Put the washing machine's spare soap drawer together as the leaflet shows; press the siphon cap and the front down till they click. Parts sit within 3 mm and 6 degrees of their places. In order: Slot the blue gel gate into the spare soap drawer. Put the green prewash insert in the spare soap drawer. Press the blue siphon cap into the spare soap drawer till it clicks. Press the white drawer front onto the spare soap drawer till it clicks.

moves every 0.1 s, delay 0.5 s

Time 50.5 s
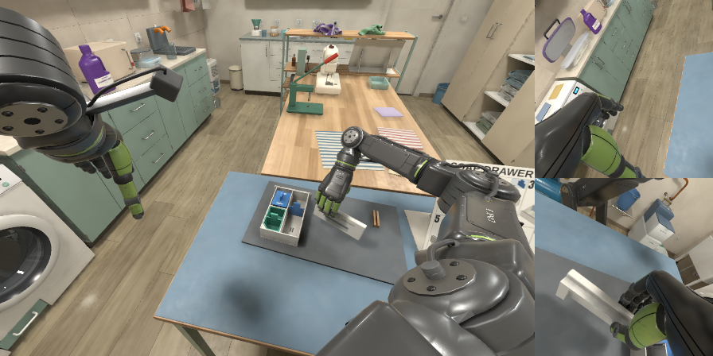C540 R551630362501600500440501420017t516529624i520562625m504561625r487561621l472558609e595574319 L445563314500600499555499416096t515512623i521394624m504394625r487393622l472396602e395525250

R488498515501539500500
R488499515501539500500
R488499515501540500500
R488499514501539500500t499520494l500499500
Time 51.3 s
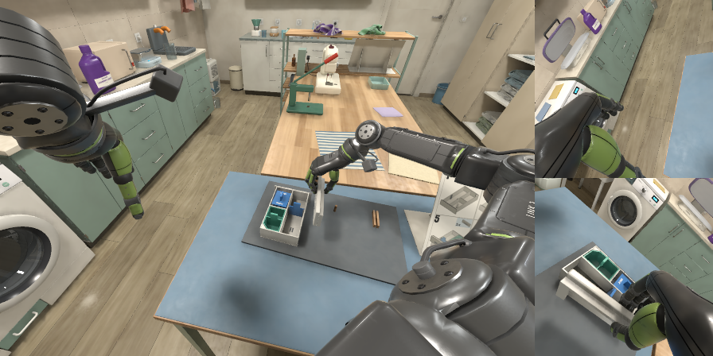C540 R541623375501600499401501514017t516529624i520562625m504561625r487561621l472558609e604561312 L445563314500600499555499416096t515512623i521394624m504394625r487393622l472396602e395525250

R488499514501538500500
R487499515502540500500
R487499516502540499500e472534520
R488500515501539499500
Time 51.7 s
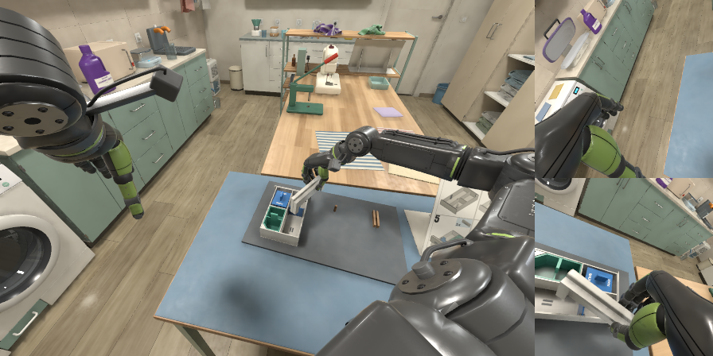C540 R536623382501600499428501569017t516529624i520562625m504561625r487561621l472558609e605560312 L445563314500600499555499416096t515512623i521394624m504394625r487393622l472396602e395525250

R488503513501537500500
R491508509501529499500
R495512505500517499500
R498510501500507499500
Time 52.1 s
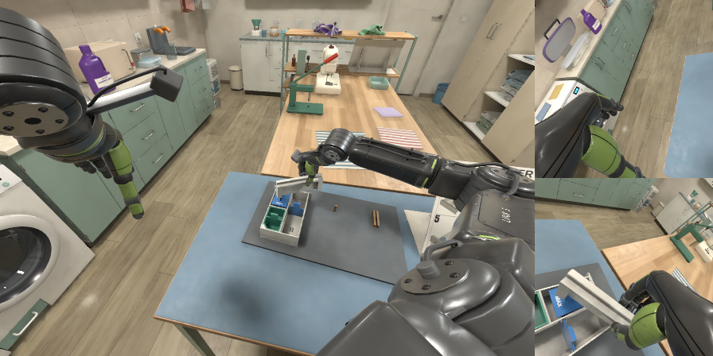C540 R531623389500600500477500597017t516529624i520562625m504561625r487561621l472558609e599570316 L445563314500600499555499416096t515512623i521394624m504394625r487393622l472396602e395525250

hold
R500500498
R499499498500500500500
hold
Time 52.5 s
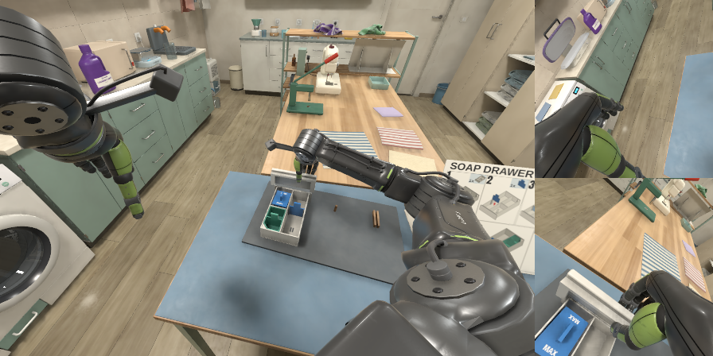C540 R527625394500600501524499597017t516529624i520562625m504561625r487561621l472558609e585583324 L445562314500600499555499416096t515512623i521394624m504394625r487393622l472396602e395525250

R500499500
R502499501500498501500t498519493i500487495l501500500
R503499502500497503500
R504499502500497503500
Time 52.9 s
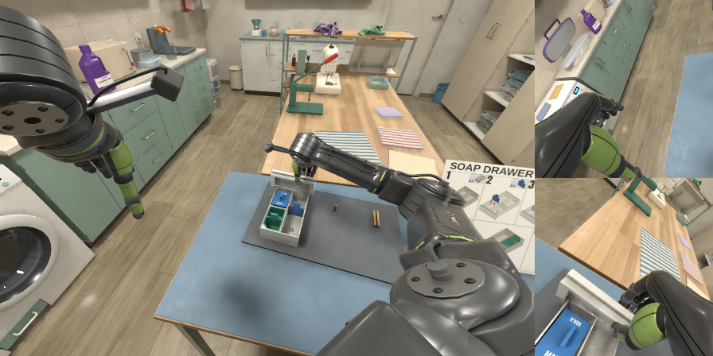C540 R527628395500600501527499596017t516529624i520562625m504561625r487561621l472558609e582585325 L445562314500600499555499416096t515512623i521394624m504394625r487393622l472396602e395525250

R504500502499497502500
R504499502499497502500t499520494i500489496l500498499
R502500501500498502500
R501502500
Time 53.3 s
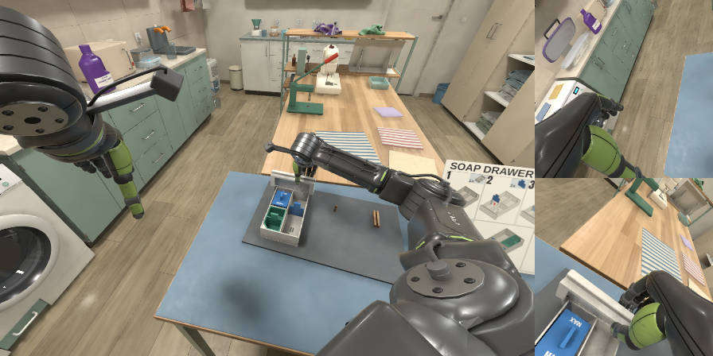C540 R527628395499600501526500597017t515529624i521561625m504561625r487561621l472559610e583585325 L445562314500600499555499416096t515512623i521394624m504394625r487393622l472396602e395525250

R500504499
R500504498
R500504498
R500498499
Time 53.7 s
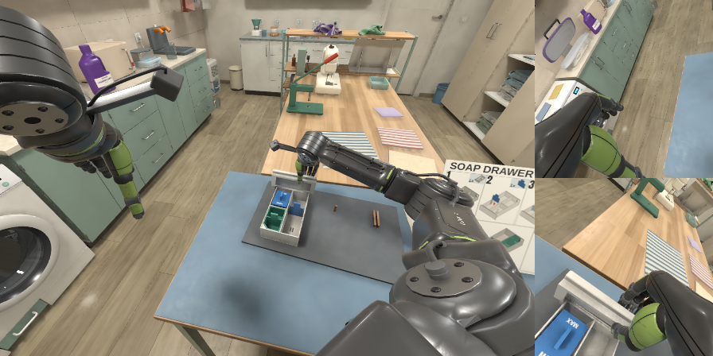C540 R528629397496600499522502598017t515528624i521561625m504561625r487561621l472559610e585584324 L445562314500600499555499416096t515512623i521394624m504394625r487393622l472396602e395525250

hold
hold
hold
hold
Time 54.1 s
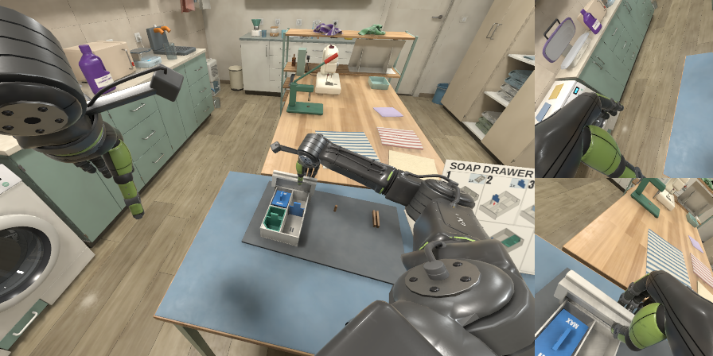C540 R529630397495600500522501598017t515528624i522561625m504561625r487561621l472559609e586584324 L445562314500600499555499416096t515512623i521394624m504394625r487393622l472396602e395525250

hold
hold
R499496498t500520494r501499500l501499500
R499494498
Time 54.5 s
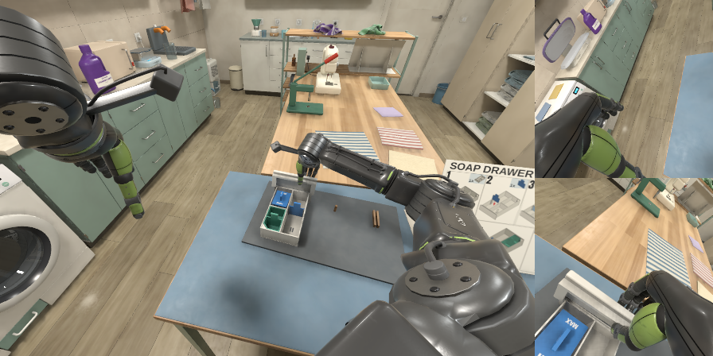C540 R529630397495600499522502598017t515528624i522561625m504561625r487561621l472559609e585584323 L445562314500600499555499416096t515512623i521394624m504394625r487393622l472396602e395525250

R500493499500501499500
R499495499500503498500
R498499499500503498500
R499502499
R500504499
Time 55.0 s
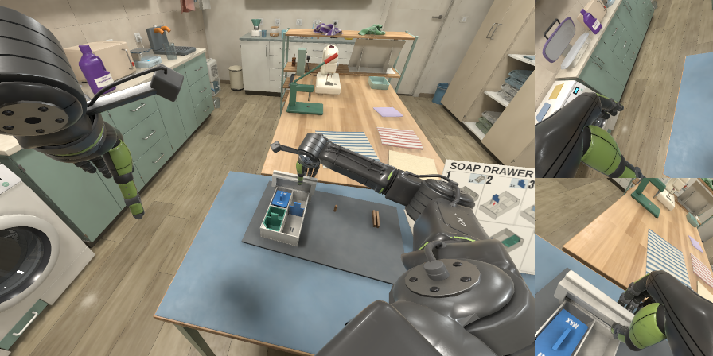C540 R529630397495600499522502598017t515528624i522561625m504561625r487561621l472559609e585584323 L445562314500600499555499416096t515512623i521394624m504394625r487393622l472396602e395525250

R500504498
R500504498
R500504498
R500504499
